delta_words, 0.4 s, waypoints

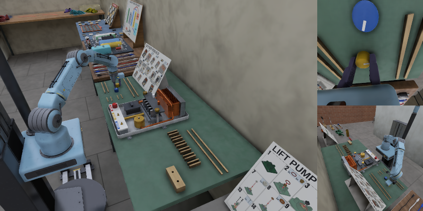R -361 754 1393, 1 100 0, -92 1 -39, 31. Base. Camera 772, -2 57 82, 100 3 0

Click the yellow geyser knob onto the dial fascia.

R right 8 up 40 near 31 cw 13 close 30 B500500500
